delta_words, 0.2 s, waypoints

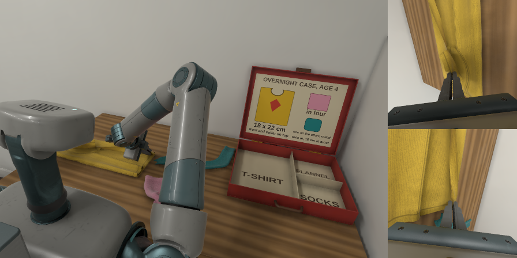R -166 619 906, 20 71 67, 20 -70 68, 4. L -487 599 927, 19 74 64, -21 67 -71, 4. Base. Camera 651, 3 48 88, 100 -6 0

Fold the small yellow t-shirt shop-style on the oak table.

R left 1 down 4 near 3 tipaway 0 close 4 L left 1 down 12 near 5 tipaway 0 open 1 B499500500
